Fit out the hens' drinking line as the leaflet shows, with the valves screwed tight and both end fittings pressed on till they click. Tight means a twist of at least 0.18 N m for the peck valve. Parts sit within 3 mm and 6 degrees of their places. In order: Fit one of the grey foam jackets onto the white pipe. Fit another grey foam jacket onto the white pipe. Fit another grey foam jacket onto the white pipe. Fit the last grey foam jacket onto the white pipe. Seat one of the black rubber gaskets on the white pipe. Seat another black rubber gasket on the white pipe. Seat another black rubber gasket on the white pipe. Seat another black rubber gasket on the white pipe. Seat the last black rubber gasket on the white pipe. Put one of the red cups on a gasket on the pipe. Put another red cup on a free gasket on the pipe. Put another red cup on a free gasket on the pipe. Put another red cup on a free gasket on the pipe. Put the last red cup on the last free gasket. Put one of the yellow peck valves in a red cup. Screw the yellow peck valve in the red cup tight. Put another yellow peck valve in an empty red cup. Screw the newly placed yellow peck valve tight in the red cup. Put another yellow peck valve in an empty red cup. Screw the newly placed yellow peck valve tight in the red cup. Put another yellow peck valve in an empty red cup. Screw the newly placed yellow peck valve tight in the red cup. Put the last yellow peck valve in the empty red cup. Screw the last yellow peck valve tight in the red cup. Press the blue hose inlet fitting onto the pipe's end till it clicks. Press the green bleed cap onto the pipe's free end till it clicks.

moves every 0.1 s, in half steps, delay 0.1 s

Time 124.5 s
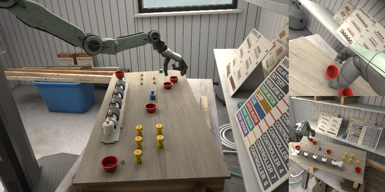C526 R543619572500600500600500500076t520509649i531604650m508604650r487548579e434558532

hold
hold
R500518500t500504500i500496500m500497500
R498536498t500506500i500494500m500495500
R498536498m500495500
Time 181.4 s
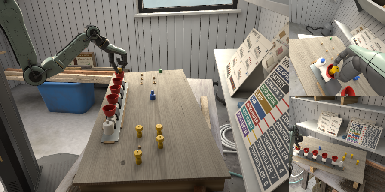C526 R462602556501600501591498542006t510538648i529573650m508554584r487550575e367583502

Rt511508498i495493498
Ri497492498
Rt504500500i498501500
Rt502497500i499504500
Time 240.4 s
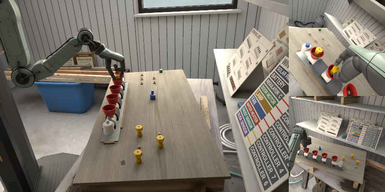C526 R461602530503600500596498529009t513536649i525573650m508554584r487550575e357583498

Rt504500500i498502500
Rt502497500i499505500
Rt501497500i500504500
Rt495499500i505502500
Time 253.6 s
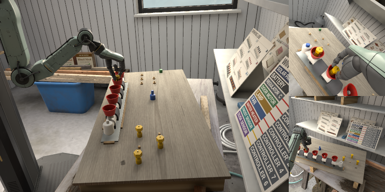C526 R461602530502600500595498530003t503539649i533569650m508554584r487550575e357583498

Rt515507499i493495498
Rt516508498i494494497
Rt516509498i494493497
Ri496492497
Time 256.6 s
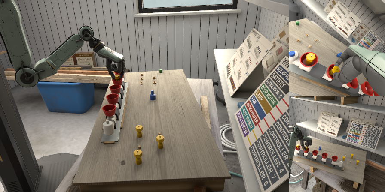C526 R461602530500600500599500484008t513537648i522574650m508553581r487549573e360583499

R499500496498534500500t513526492i503478492m500500497r500501497
R499500496498526500500i503479492m500500497r500501497
hold
R499500496500504500500t516526492m500501498r500501498
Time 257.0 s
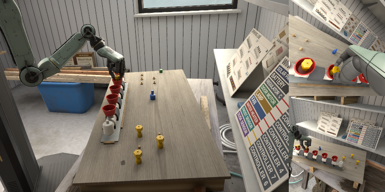C526 R461602530500600500593500463007t512537648i523573649m508553577r487550569e363583500

hold
hold
R500500500500500500500t518526491i501479492r499501500
hold
hold
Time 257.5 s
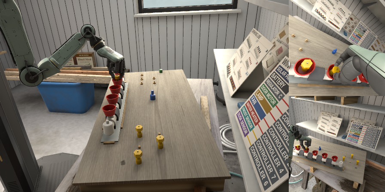C526 R461602530500600500593500463008t512537648i523573650m508554576r486551567e363583500

Rt519526491i502479492
R500500500500500500500
Rt520527491
hold
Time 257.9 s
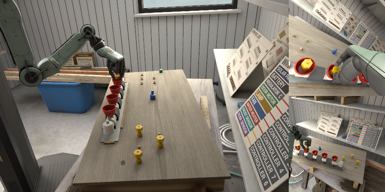C526 R461602530500600500593500464008t512537648i522573649m508554576r486552567e363583500

hold
R500500498498492500500t514521494i501485495
R500500498498480502500t505507499i500495499
R500500498500474500500t499500500i501500500
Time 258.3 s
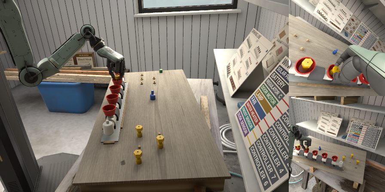C526 R461602530500600500595500468008t513536648i522574650m508554576r486552567e363583500

R500500498500474500500t499499500i500500499
R498500498500484500500i500501500
Rt500499500
Rt500497500i500502500
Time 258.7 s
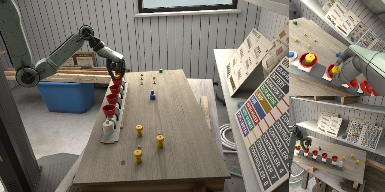C526 R461602530500600500599500485011t513535648i522576650m508554576r486552567e360583499

Rt502493500i499507500m500499504r500499503
Rt504494500i497510499m500499507r501497507
Rt505496500i498506500m500500507r501497508
R500496500t504499500i499501500m500500507r500498507
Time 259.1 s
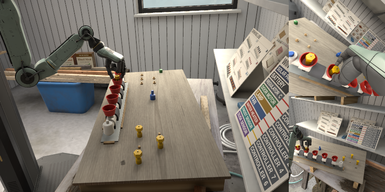C526 R461602529500600500599500485020t515529648i521583650m508553580r486550571e360583499

R500476500t502497500i499502500m499499506r500500505
R503458493t501496500i499503500m499500503r500500503
R517464465500498500500m500500503r500500502
R530482434500496500500m500500502
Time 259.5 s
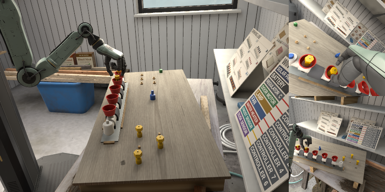C526 R461597529500600500599500485025t519526648i520587650m508552588r487549579e362583500

R538496417500492500500i500501500
R541504411500490500500
R541508411500486500500
R539510411498482498500
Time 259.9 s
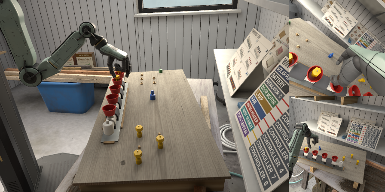C526 R469595512499600500600501491027t519524648i520589650m508552589r486548580e366583500

R541512409498482498500
R542512406500482498500
R544512404500480500500
R543514402498480500500
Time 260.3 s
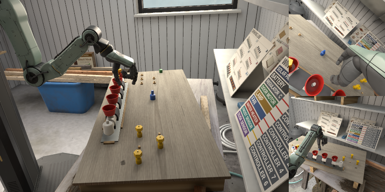C526 R478598492500600500600500505027t519524648i520589650m508552589r486548580e374582497

R543514402498480498500
R543514402500480498500
R543514402500480498500
R544514404498480498500
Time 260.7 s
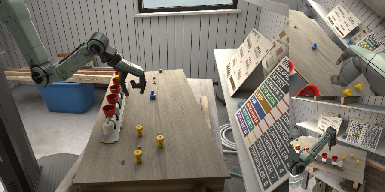C526 R488601470499600500598501522028t519524648i520589650m508552589r486548580e387579488

R544514404498480500500
R544514404500480500500
R542516406500482498500
R539516411500484498500
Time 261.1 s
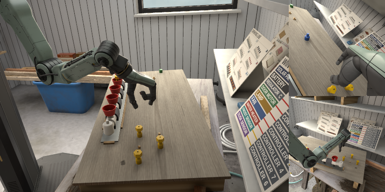C526 R498605448499600500593501537028t519524648i520589650m508552589r486548580e402572475

R535516418498486498500
R532514427498490498500
R530516436498494498500
R527518440498496498500
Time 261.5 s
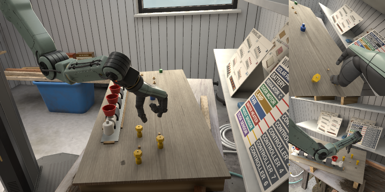C526 R506608430499600501588501548028t519524648i520589650m508552589r486548580e413560461

R524524445
R519524459
R510514481
hold
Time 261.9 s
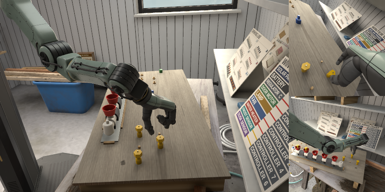C526 R511613418499600501587500550028t519524648i520589650m508552589r486548580e421549451

hold
hold
R500500500
hold
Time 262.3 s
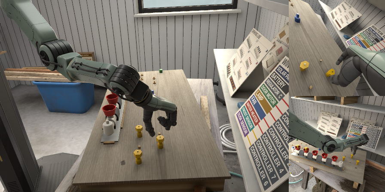C526 R511614417500600500587500549028t519524648i520589650m508552589r486548580e421549451

R500518500t500504500i500496500
R500538498500498500500
R500542498i500496500
R500532500t500503500i500496500
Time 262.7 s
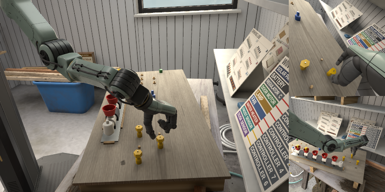C526 R511618417500600500587501550023t519527648i520586650m508552589r486548580e421548451

R500518500i500496500
Rt500503500i500496500
Ri500496500
Rt500503500i500496500
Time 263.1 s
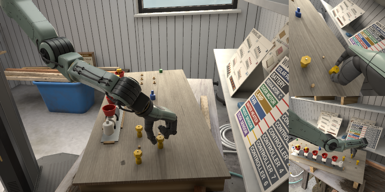C526 R511623417500600500586500550018t519530648i520582650m508552589r486548580e422547450

Rt500503500i500496500
Rt500503500i500495500
Rt500503500i501495500
Rt500503500i501495500
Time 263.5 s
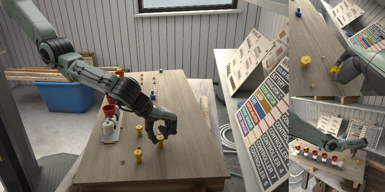C526 R511623417500600500586500550013t519533648i521577650m508552589r486548580e422547450

Rt500501500i500498499
Rt501505499i501494498m500500498r500500499
Rt501510498i501490497m500500496r500500496
Rt501512497i501489497
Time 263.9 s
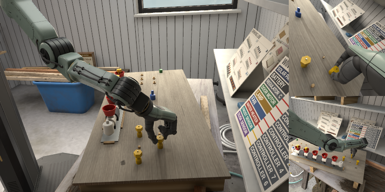C526 R511623417500600500586500550011t519534649i521574650m508552589r486548579e422547450

Rt501513497i502489497m500500496r500500496
R500488500i502488497m500500496r500500497
R500474502m500500496r500500497
R493466514m500500496r500501497
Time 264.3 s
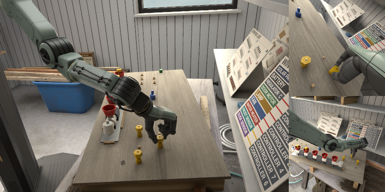C526 R511622417500600500586500550009t519535648i521574650m508553584r486548574e422547450

R484462528
R474464541500498500500m500500496r500501497
R469468552
R467472561502496502500m500501497r500501497
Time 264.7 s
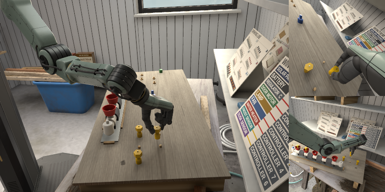C526 R508613422500600499586500551010t519535648i521574650m508553579r486550571e416555456

R461472571502494502500
R454472578500492502500
R450472585500490502500t502512497r500501499
R450472587502490502500
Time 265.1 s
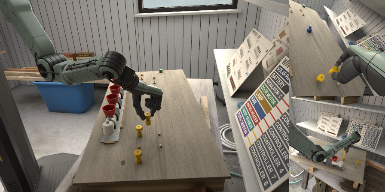C526 R499607437500600499584500554010t519535648i521574650m508554576r486550568e407566466

R450476587502492502500
R450478587502492502500
R449478590503490503500
R449476590503490503500
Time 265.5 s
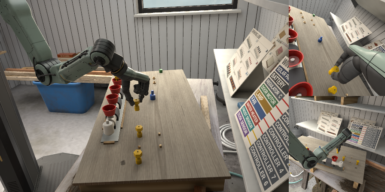C526 R488601456501600499581500559010t520535648i521574650m508554576r486551567e398574477

R450478587502492502500
R450478587502492502500
R448480588502490502500
R448482588502490502500
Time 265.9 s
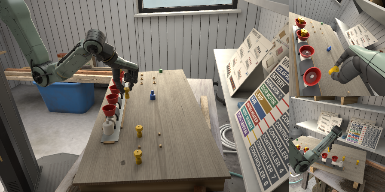C526 R477596475501600499577500564010t520535648i521574650m508554576r486551567e388578486

R449484590
R449486590500494502500
R456496576
R466506557502498502500
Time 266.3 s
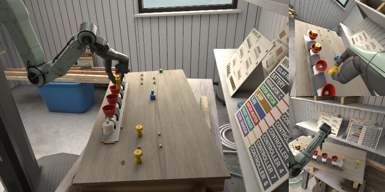C526 R466592495501600499574500568010t520535648i521574650m508554576r486551567e378581494

R479508536
hold
R500502502
hold
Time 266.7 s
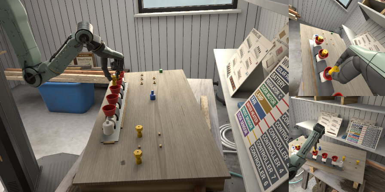C526 R461593503500600499573500568010t520535648i521574650m508554576r486551567e372582496

hold
R502506500
R502514500
R502524500
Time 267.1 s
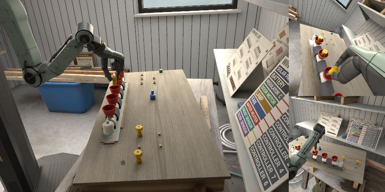C526 R461594503500600500573500568010t520535648i521574650m508554576r486551567e372582496

R502530500
R500528500
R498522500
R500514500500506500500
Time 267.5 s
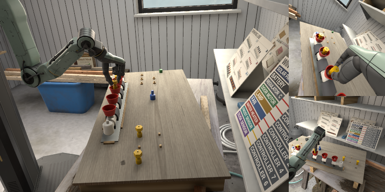C526 R462599503500600500573500568010t520535648i521574650m508554576r486551567e370583497

R500506500500514500500
R500502500500522500500
R500502500500530500500
R500502500500536500500t503513497i501489497
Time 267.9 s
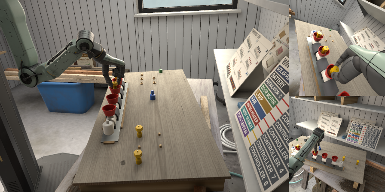C526 R462601503499600500579500561010t520535648i521573650m508554576r486551567e366583498

R500502500500540500500
R500502500500540498500
R500502500500538498500
R500502500500538500500
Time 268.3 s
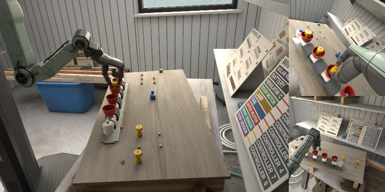C526 R462601503500600500593500536010t520535649i521573650m508554576r486551567e360583500

R500502500500538500500
R500502500500532500500
R500502500500526500500
R500502500498516500500
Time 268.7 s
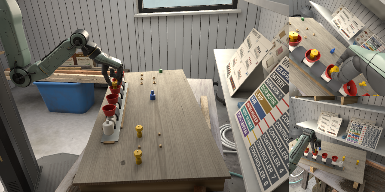C526 R462601503500600501600500509010t520535649i521574650m508554576r486551567e355583500

hold
R500502500500502500500
hold
Rt501509498i502491498
